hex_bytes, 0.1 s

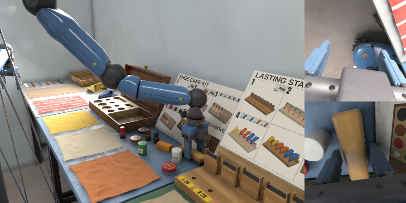R 161 516 924, -1 100 -1, 82 1 57, 54. L -845 409 1534, 0 100 0, 98 0 -21, 94. Base. Camera 548, 0 31 95, 100 0 0

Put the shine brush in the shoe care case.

800800800800800800829800800800800800800000800800800
